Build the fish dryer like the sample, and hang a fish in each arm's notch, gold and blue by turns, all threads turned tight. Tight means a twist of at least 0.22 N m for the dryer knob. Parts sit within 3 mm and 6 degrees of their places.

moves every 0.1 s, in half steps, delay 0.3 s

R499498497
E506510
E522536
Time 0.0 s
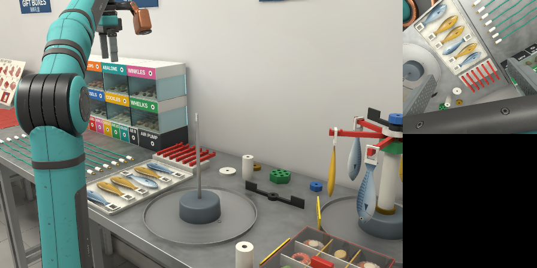C517 R427530545500600500455500589110

E543569
E561597
E567608
E560597
E541566
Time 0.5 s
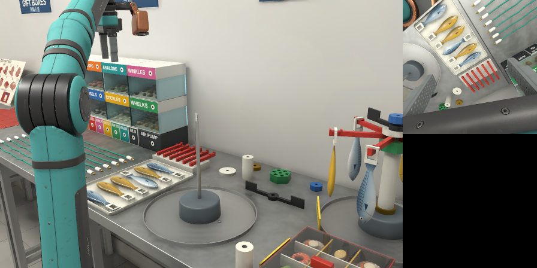C517 R427530545500600500455500589110

hold
hold
hold
hold
hold
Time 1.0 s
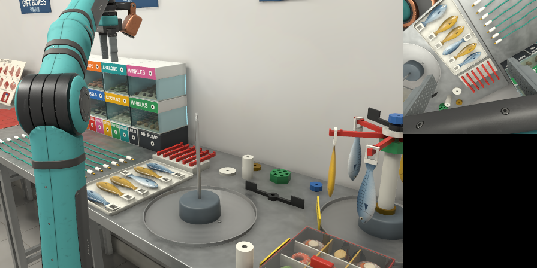C517 R427530545500600500455500589110

hold
R522514500503508495460
R551534505505516489460
R591564514509528482460
R623586520508538477477
R644600523508544471500
R657608525507548469500
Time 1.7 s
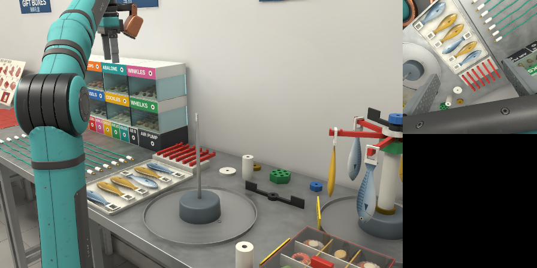C517 R429531546502600501458500591087

R660610522506550466500
R661610522505550466500
R663612521503550464500
R663610520501550464500
R662612517497550462500
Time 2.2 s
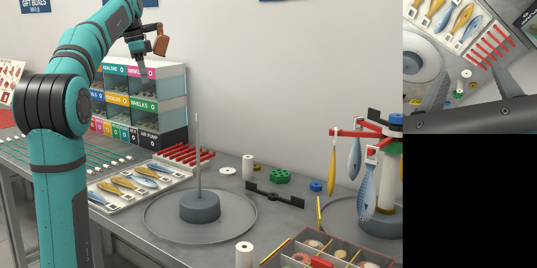C517 R456550550519598502485501599064

R661612514494546462500
R660612509491544461500
R661612503490540459500
R660614498488536458500
R659614493485532457500
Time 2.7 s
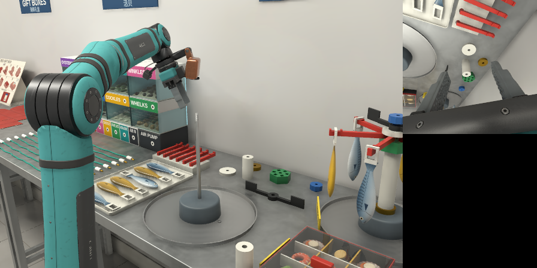C517 R490574555542590490521501598064

R658614490482530456500
R654614486480528456500
R651612484478526457500
R639608483477524460500
R605596488483516469500
